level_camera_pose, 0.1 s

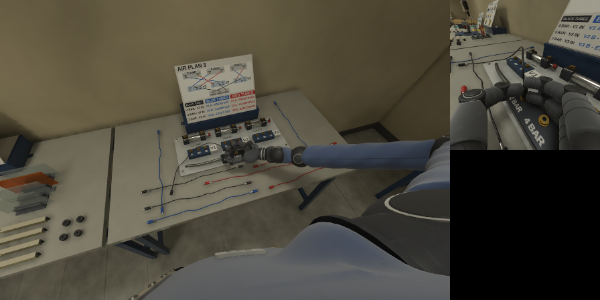R 5 774 562, -89 33 30, 34 4 94, 2, tips 0 -14 160, 15 7 160, -15 13 162. Base. Head -16 53. Camera 828, 0 80 60, 100 0 0
R501694390411533530534504594002t500500500i500500500m500500500 B500500500 E500500

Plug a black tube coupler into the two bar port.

R501694390411533530534505594019t500490500i500514500m500509498
